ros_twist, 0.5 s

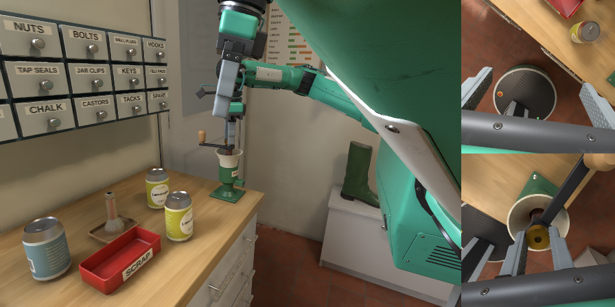R 566 -129 199, 0 1 -100, 65 -76 0, 27. L 432 206 360, 17 10 -98, 45 -89 -1, 110. Camera 257 563 412, 38 -87 -33, -91 -41 3

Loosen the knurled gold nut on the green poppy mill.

right_twist: {linear: {x: -0.001, y: -0.001, z: 0.000}, angular: {x: 0.00, y: 0.00, z: -1.01}}
right_gripper: {position: 0.042}
left_twist: {linear: {x: -0.001, y: -0.001, z: 0.000}, angular: {x: 0.00, y: 0.00, z: 0.00}}
left_gripper: {position: 0.110}
